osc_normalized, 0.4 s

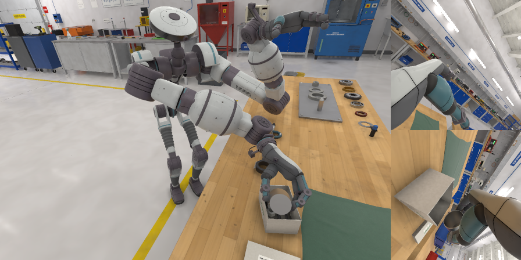R 1010 5 117, 66 -70 -27, 70 70 -12, 51, tips 23 21 153, 30 92 155, 6 92 154. L 746 229 532, 88 -46 -7, -47 -86 -22, 119, tips 21 13 152, 30 -130 154, 6 -130 154. Camera 1308 -348 622, -80 29 -52, 37 93 -6

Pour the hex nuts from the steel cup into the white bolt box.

[0.000, -0.002, 0.005, -0.021, -0.002, 0.010, 0.40, 0.000, 0.000, 0.000, 0.000, 0.000, 0.000, 0.000, 0.000, 0.000, 0.000, 0.000, 0.000, 0.000, 0.000, 0.000, -1.00, 0.000, 0.000, 0.000, 0.000, 0.000, 0.000, 0.000, 0.000, 0.000]
